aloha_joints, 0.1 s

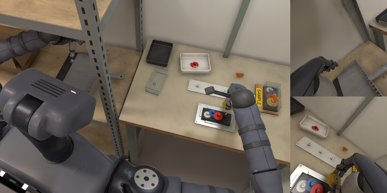R joints 68 74 -60 111 69 -68 32, 536 -354 86, 1 0 -100, 100 10 1, 21, tips 15 30 124, 24 65 125, 6 66 125, -10 41 57, -22 41 52. L joints 64 68 -52 125 57 -89 59, 498 300 100, 0 0 -100, -98 -18 0, 96, tips 15 12 123, 21 -106 124, 4 -106 125, -13 -107 122, -28 -104 102. Torso joints 534. Camera -77 -306 982, 47 24 -85, 44 -90 0
[1.123, 1.183, -0.909, 2.176, 1.003, -1.547, 1.036, 1.00, 0.015, 0.012, 0.123, 0.021, -0.106, 0.124, 0.004, -0.106, 0.125, -0.013, -0.107, 0.122, -0.028, -0.104, 0.102, 1.188, 1.298, -1.044, 1.944, 1.199, -1.189, 0.553, 0.22, 0.015, 0.030, 0.124, 0.024, 0.065, 0.125, 0.006, 0.066, 0.125, -0.010, 0.041, 0.057, -0.022, 0.041, 0.052, 0.534]

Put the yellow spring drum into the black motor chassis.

[1.123, 1.182, -0.910, 2.175, 1.002, -1.547, 1.035, 1.00, 0.015, 0.012, 0.123, 0.021, -0.106, 0.124, 0.004, -0.106, 0.125, -0.012, -0.107, 0.122, -0.028, -0.104, 0.102, 1.154, 1.372, -1.042, 2.007, 1.220, -1.154, 0.561, 0.06, 0.017, 0.040, 0.122, 0.023, 0.058, 0.124, 0.006, 0.063, 0.124, -0.010, 0.041, 0.057, -0.022, 0.041, 0.051, 0.534]
